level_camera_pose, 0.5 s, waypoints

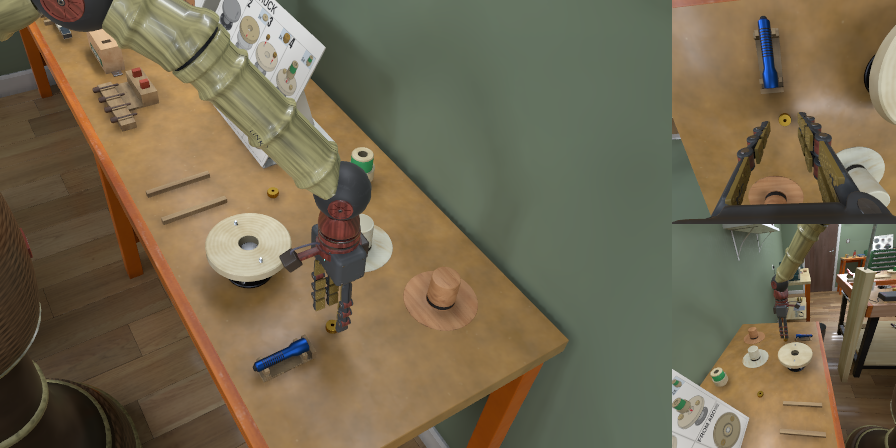R 45 889 665, 1 100 0, -48 0 88, 45. Camera 1790, 4 71 70, 100 -5 0
R511722416501600500452500588045

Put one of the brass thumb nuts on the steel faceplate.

R512731417501600500452500588037
